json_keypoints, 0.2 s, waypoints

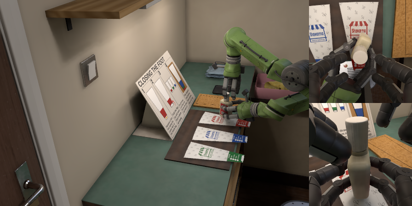R 513 -72 852, 82 -47 -34, -50 -87 0, 22, tips 18 -20 145, 18 18 146, -18 19 146, -18 -19 146. L 496 -71 934, 0 0 -100, -10 -99 0, 44, tips 18 30 147, 18 -30 147, -18 -29 147, -18 28 147. Base. Camera 345 1224 1572, 33 -82 -46, -94 -34 -6
{"right": {"points": [414.7, -15.3, 892.3, 522.9, -53.6, 851.7, 502.2, -89.7, 851.6], "thumb": [18.0, -19.6, 145.5], "index": [18.4, 18.1, 145.8], "middle": [-18.4, 18.7, 145.8], "ring": [-18.4, -18.9, 145.9]}, "left": {"points": [495.8, -70.3, 1054.3, 493.0, -102.7, 934.4, 499.6, -38.9, 934.2], "thumb": [18.2, 30.3, 146.7], "index": [18.4, -29.9, 147.0], "middle": [-18.4, -28.6, 146.9], "ring": [-18.4, 28.1, 146.8]}, "base": [0.0, 0.0, 0.000]}

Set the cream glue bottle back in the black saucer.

{"right": {"points": [414.5, -15.4, 892.9, 519.1, -60.1, 852.4, 505.6, -83.5, 852.4], "thumb": [18.8, 1.4, 136.4], "index": [18.4, -12.0, 131.7], "middle": [-17.4, -12.2, 130.9], "ring": [-17.4, 12.2, 130.9]}, "left": {"points": [496.1, -70.1, 1082.6, 493.3, -102.9, 962.7, 499.9, -38.3, 962.5], "thumb": [18.8, 30.8, 146.3], "index": [18.4, -30.1, 146.4], "middle": [-18.4, -30.7, 146.8], "ring": [-18.4, 30.0, 146.7]}, "base": [-0.1, 0.1, 0.000]}
